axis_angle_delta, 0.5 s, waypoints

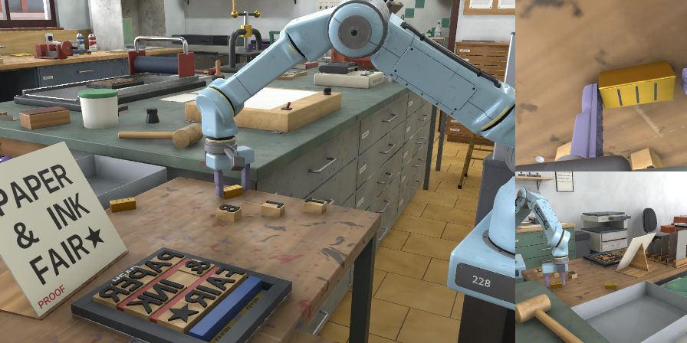R 291 -575 21, 0 1 -100, -97 23 0, 58. Base. Camera 1044 132 388, -74 -60 -30, -63 78 0

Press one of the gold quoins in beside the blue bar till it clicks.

position: -0.1 0.0 0.0; rotation: -0.87 0.22 -0.45 0.1; gripper: 4.2
base: 0.0 0.0 0.0
